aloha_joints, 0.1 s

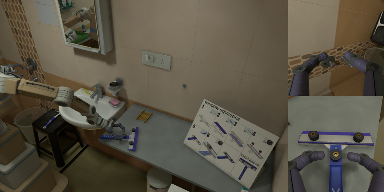R joints 62 62 -123 61 -18 -42 -105, 355 -762 38, 30 -76 -57, -93 -37 0, 41, tips 0 -29 130, 0 29 130. L joints 49 51 -76 131 -6 -84 95, 466 253 222, 84 9 -53, -52 -13 -85, 35, tips 0 26 146, 0 -26 147. Torso joints 607. Base. Camera -526 -1339 1076, 74 36 -57, 44 -90 -1
[0.849, 0.889, -1.323, 2.281, -0.102, -1.469, 1.651, 0.28, 0.000, 0.026, 0.146, 0.000, -0.026, 0.147, 1.078, 1.085, -2.147, 1.067, -0.320, -0.733, -1.831, 0.33, 0.000, -0.029, 0.130, 0.000, 0.029, 0.130, 0.607, 0.000, 0.000, 0.000]

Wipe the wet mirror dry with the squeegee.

[0.850, 0.889, -1.323, 2.281, -0.102, -1.468, 1.651, 0.28, 0.000, 0.026, 0.146, 0.000, -0.026, 0.147, 1.079, 1.083, -2.145, 1.070, -0.323, -0.735, -1.830, 0.33, 0.000, -0.030, 0.130, 0.000, 0.029, 0.130, 0.607, 0.000, 0.000, 0.000]
